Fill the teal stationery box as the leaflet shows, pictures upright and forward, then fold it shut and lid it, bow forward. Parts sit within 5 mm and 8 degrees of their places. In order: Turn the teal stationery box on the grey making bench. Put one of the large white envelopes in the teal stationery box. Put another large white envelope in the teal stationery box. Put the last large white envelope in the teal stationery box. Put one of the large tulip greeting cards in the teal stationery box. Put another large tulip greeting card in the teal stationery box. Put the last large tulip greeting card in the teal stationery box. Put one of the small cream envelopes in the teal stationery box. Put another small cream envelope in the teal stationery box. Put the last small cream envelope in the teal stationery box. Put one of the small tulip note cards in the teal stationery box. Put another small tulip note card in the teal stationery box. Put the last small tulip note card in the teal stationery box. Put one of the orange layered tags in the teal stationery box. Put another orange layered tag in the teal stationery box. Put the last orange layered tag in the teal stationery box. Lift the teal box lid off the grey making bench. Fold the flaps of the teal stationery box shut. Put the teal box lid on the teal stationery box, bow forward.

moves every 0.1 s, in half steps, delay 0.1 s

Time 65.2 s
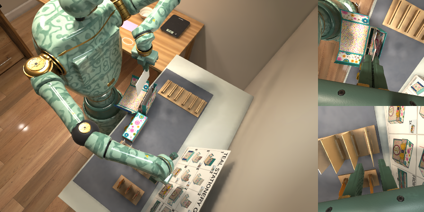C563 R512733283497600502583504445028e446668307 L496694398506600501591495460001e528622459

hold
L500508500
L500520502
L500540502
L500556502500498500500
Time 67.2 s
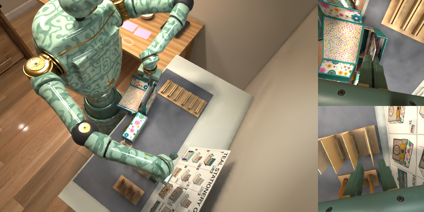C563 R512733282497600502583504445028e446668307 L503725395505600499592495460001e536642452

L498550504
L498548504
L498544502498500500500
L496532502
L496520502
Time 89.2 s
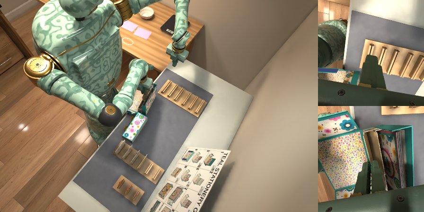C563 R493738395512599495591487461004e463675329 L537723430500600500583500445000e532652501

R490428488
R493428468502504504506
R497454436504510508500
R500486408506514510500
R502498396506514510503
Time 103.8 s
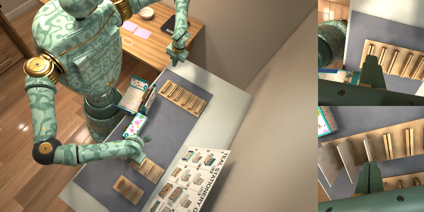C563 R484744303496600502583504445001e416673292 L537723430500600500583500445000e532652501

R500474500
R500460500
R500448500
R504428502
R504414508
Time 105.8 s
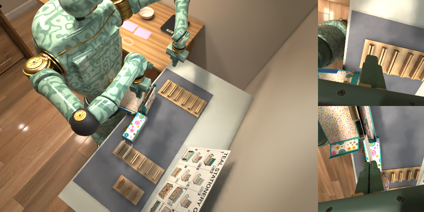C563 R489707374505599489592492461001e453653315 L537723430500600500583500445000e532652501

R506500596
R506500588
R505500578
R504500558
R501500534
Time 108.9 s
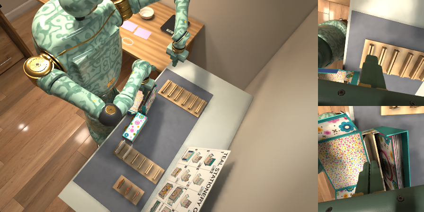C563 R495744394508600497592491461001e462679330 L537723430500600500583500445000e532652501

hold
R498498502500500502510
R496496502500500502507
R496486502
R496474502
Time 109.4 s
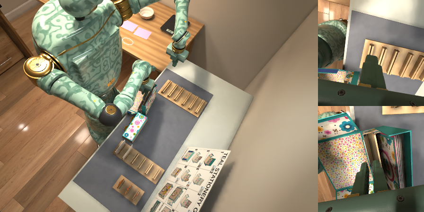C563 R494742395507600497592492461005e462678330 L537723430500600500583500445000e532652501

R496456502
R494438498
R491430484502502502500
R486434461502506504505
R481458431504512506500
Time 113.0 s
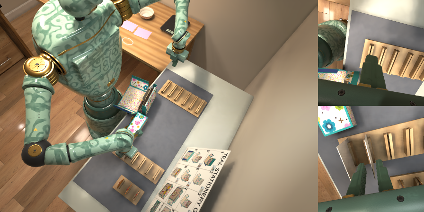C563 R475744310497600502583504444012e408673290 L537723430500600500583500445000e532652501

hold
hold
hold
hold
R500488500
R500472500
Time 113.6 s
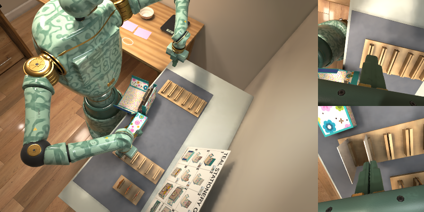C563 R475743310497600502583504444001e408671290 L537723430500600500583500445000e532652501

R500456500
R502442500
R502424502
R504412510
R509420536498496500500
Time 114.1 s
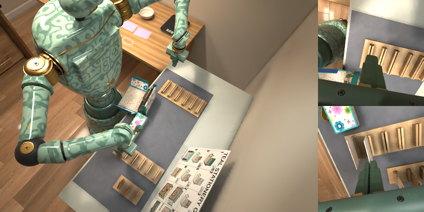C563 R476723311498600502583503445001e407663290 L537723430500600500583500445000e532652501

R513436567496492500500
R517454587494490498500
R516468595494490498500
R516474597494490498500
R518474597494490498500
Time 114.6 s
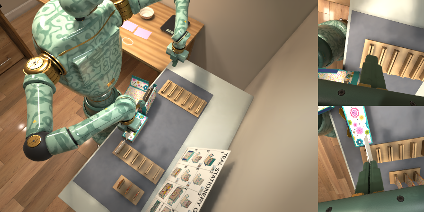C563 R480713333499600496588499452001e420657293 L537723430500600500583500445000e533652501

R518474599494490498500
R516476599494490498500
R518480601496490498500
R518484599498492498500
R518490601
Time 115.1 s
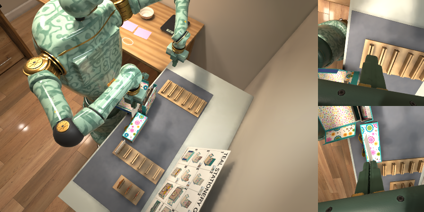C563 R485707361502600491592494460001e442653305 L537723430500600500583500445000e532652501

R518496603
R518498601
R518500599
R518500595
R517500585
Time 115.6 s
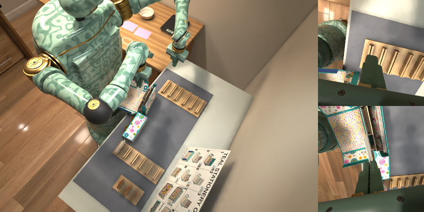C563 R490706391502600491592494460001e461653326 L537723430500600500583500445000e533652501

R512500561
R507500536
R503500516
R500500504
hold
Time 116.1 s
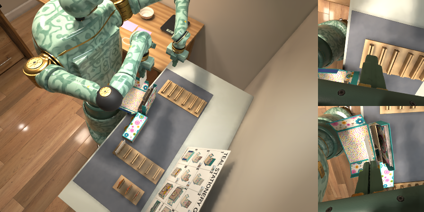C563 R491706398502600491592494460001e465653334 L537723430500600500583500445000e532652501

hold
R500510498
R498526498
R498548498
R500564496
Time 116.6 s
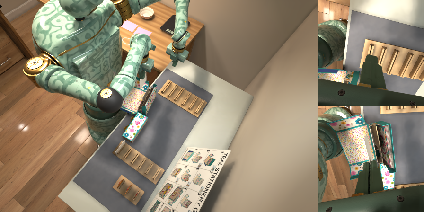C563 R491713398502600491592494460001e466657333 L537723430500600500583500445000e532652501

R500570496
R500568496
R508552492
R516532489
R522516489
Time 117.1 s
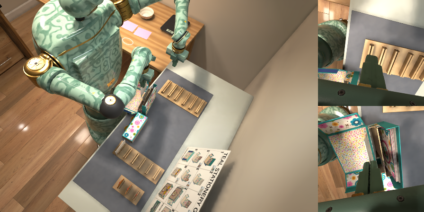C563 R493728396502600491592495460001e466667333 L537723430500600500583500445000e532652501

R520506491
R510508496
R502514500
R498516504
R498518506502500498500
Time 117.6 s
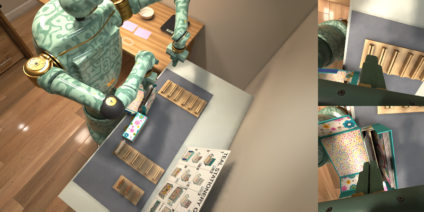C563 R496732395502600491592494460001e466669333 L537723430500600500583500445000e532652501

R498524502506500496500
R496534496508500496500
R494540494506500496500
R496540496504500496500
R496530500504498498500
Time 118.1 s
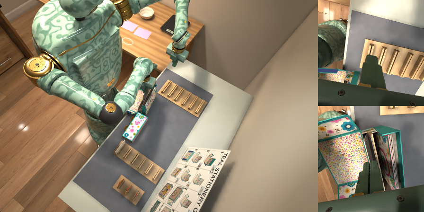C563 R495741394505600497592494460001e463676330 L537723430500600500583500445000e532652501

R498520500
R498508500500500500500
R498502500
hold
hold
R498498500500500500510
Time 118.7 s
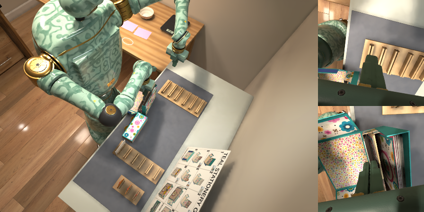C563 R495744394505600498592494461001e462678330 L537723430500600500583500445000e532652501

R496496502500500500507
R496488502
R496474502
R498458502
R496442498
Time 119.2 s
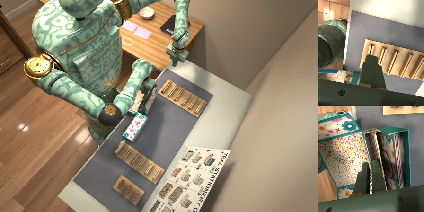C563 R494740395505600498592494461005e463675329 L537723430500600500583500445000e532652501

R491430486500502502500
R483428469502506504505
R474454441504510506500
R469486417504514506507
R466500405504516508500
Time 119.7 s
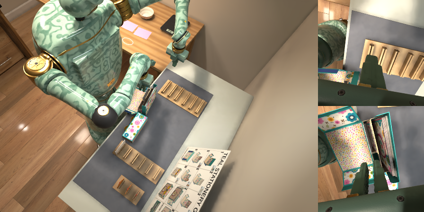C563 R489725382502600499589498454014e455667317 L537723430500600500583500445000e532652501

R466502403504516508504
R464504402502514506500
R464508404502510506500
R464512404
R464516402500502502505
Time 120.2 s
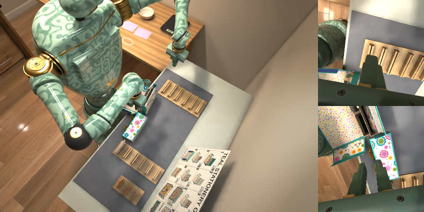C563 R481726358497600502583503445018e434668299 L537723430500600500583500445000e532652501

R464518404
R464518406
R464518406e419490475
R464518406498500500504
R465514413
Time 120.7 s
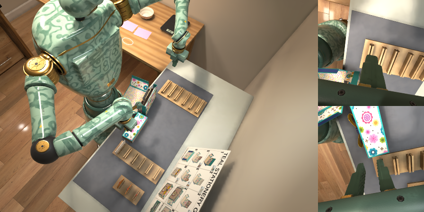C563 R471731332497600503583504445027e410667290 L537722430500600500583500445000e532652501

R469514423
R478510445
R487506467
R495502484
hold
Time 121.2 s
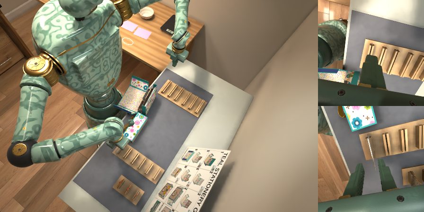C563 R466734316497600502583504445027e400667289 L537723430500600500583500445000e532652501

hold
hold
R500508502
R500518502500500500497
R498532502
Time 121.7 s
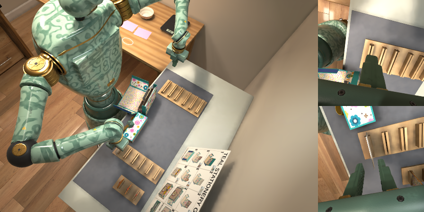C563 R466736316497600502583504445024e400668289 L537723430500600500583500445000e532652501

R498540502500500500496
R498534502
R500524500
R498512500
hold
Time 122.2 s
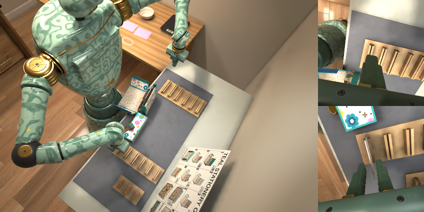C563 R465744316497600502583504445020e401672289 L537723430500600500583500445000e532652501

hold
R500498502498500500480
hold
R500500500500500500500
hold
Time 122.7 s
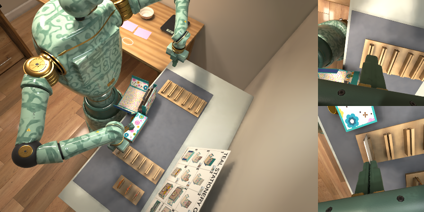C563 R465744316497600501583503445001e401672289 L537723430500600500583500445000e532652501

hold
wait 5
R500488498
R500474498
R500460500
R502446502
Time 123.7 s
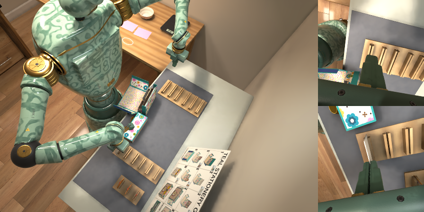C563 R465740316497600502583503444001e400669289 L537723430500600500583500445000e532652501

R504428502
R504414508
R511418530500498502500e520456501
R520432557498494502500
R527450577498490504500
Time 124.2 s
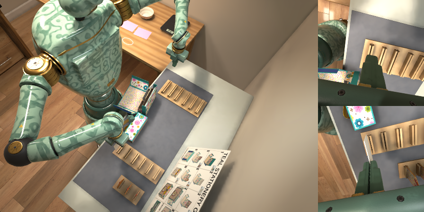C563 R467720320497600501584503445001e405659290 L537722430500600500583500445000e532652501

R529464587498488504500
R528472591498488502500
R528472591498490502500
R528474591498490502500
R530474591498488502500
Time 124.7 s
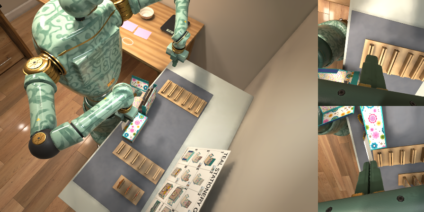C563 R475711345494600497589504454001e428655297 L537723430500600500583500445000e532652501

R530478593498490502500
R530484593498494502500
R530490593500496500500
R532494595
R532498595
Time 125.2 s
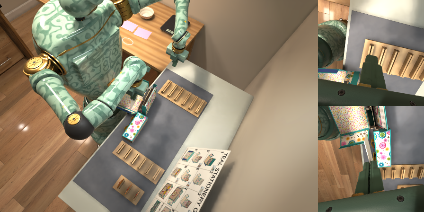C563 R484706370493600495592505460001e451652313 L537723430500600500583500445000e533652501

R532500593
R531500585
R527500575
R518500555
R511500532
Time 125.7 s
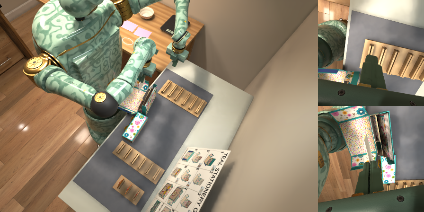C563 R492706394493600495592505460001e464652332 L537723430500600500583500445000e533652501

R505500514
hold
hold
R500510498
R500526498
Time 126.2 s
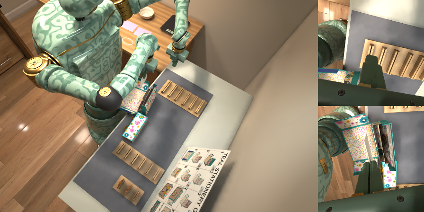C563 R493706397493600495592504460001e465653334 L537723430500600500583500445000e532652501

R500546498
R500562496
R500572496
R500568496
R506554494
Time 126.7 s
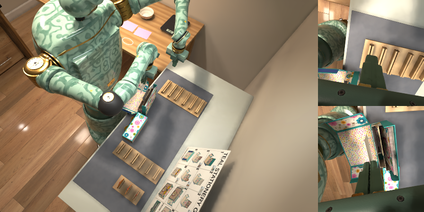C563 R493722396493600495592505460001e466664333 L537723430500600500583500445000e532652501

R514536493
R518518491
R518506491
R510508494
R502514500
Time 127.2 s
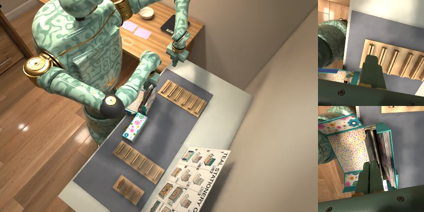C563 R497729394493600495592504460001e466667333 L537723430500600500583500445000e532652501

R500514504
R500514506
R498518504504500498500
R496526498506500496500
R494532494508502496500
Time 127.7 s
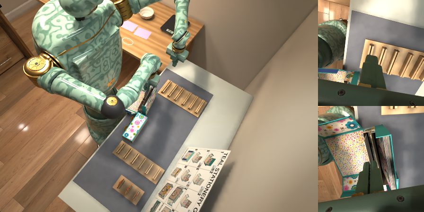C563 R497735395494600498592504461001e465671332 L537723430500600500583500445000e532652501

R494536494508502496500
R496530496
R496520500
R498510502
hold
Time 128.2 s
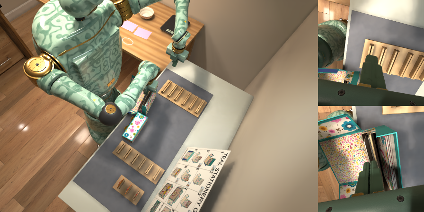C563 R496742394496600501592504460001e463677330 L537723430500600500583500445000e532652501

hold
R500498500500500500510
R500496500500498500507
R500488500
R500474500500500500500
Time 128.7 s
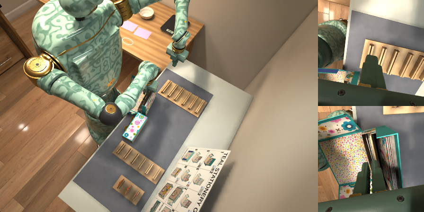C563 R496741394496600501592504461005e463676330 L537723430500600500583500445000e532652501

R500456500
R500442496
R499438476500502500500
R498442450500506500504
R495464424500508500500
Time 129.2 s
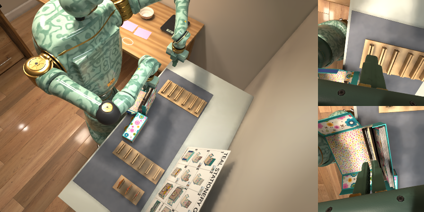C563 R496727388496600501591504458007e461667325 L537723430500600500583500445000e532652501

R492488406500508500505
R492498398500508500500
R492500398500510500500
R492500398500510500500
R492498398498510500504
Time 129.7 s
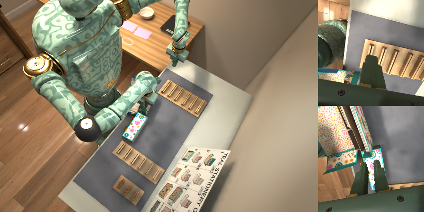C563 R495725361497600503587504451012e446665307 L537723430500600500583500445000e532652501

R492498396498510500500
R492500398500508500500
R492502400
R492502400498502500504
R492504398498502500500
